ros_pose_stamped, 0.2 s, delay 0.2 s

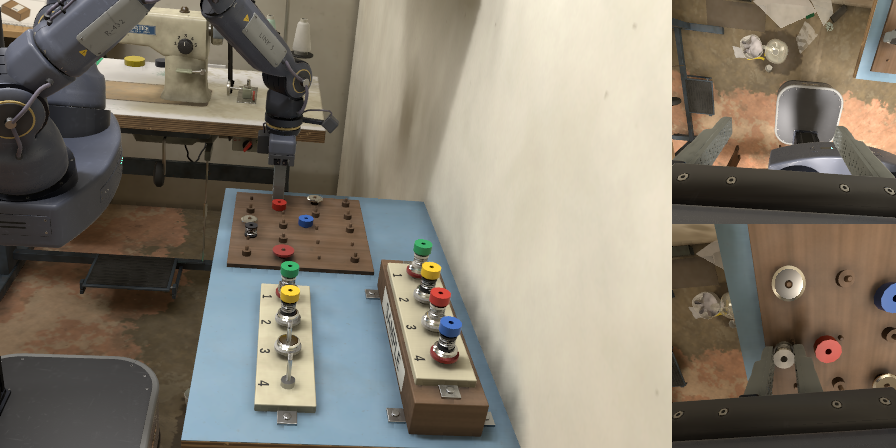R 487 -36 878, 0 0 -100, -2 -100 0, 20. L 356 207 1123, 0 0 -100, 0 -100 0, 110. Base. Camera 430 -1270 1451, 13 88 -46, 99 -9 11
right_pose: {position: {x: 0.4868, y: -0.0363, z: 0.8775}, orientation: {x: 1.000, y: -0.011, z: -0.001, w: 0.001}}
right_gripper: {position: 0.0204}
left_pose: {position: {x: 0.3558, y: 0.2071, z: 1.1234}, orientation: {x: -1.000, y: 0.000, z: 0.001, w: 0.000}}
left_gripper: {position: 0.1100}
base: {forward: 0.0000, left: 0.0000, turn_left: 0.000}

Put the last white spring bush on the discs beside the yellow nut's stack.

right_pose: {position: {x: 0.4871, y: -0.0366, z: 0.8959}, orientation: {x: 1.000, y: -0.011, z: -0.001, w: 0.002}}
right_gripper: {position: 0.0132}
left_pose: {position: {x: 0.3559, y: 0.2072, z: 1.1233}, orientation: {x: -1.000, y: 0.000, z: 0.001, w: 0.000}}
